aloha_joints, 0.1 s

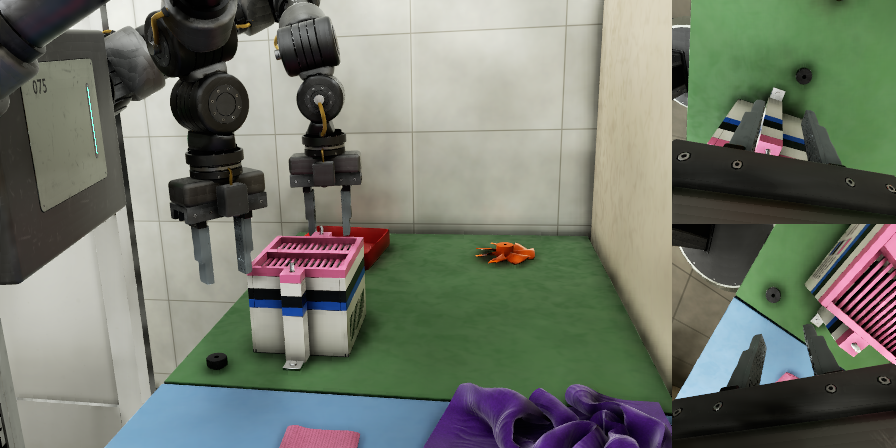R joints 123 0 -110 133 -54 11 -89, 325 -39 143, 0 0 -100, 76 65 0, 44. L joints 118 28 -122 123 -61 11 89, 447 204 123, 1 -1 -100, 100 -5 1, 44. Torso joints 655. Base. Camera 500 -850 419, -4 96 -27, 100 3 -5
[2.060, 0.480, -2.128, 2.153, -1.070, 0.183, 1.553, 0.40, 2.138, -0.007, -1.913, 2.323, -0.943, 0.194, -1.550, 0.40, 0.655, 0.000, 0.000, 0.000]

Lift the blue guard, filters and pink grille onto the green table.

[2.109, 0.430, -2.077, 2.170, -1.077, 0.256, 1.554, 0.40, 2.166, 0.047, -1.932, 2.180, -0.963, 0.314, -1.279, 0.40, 0.654, 0.000, 0.000, 0.000]
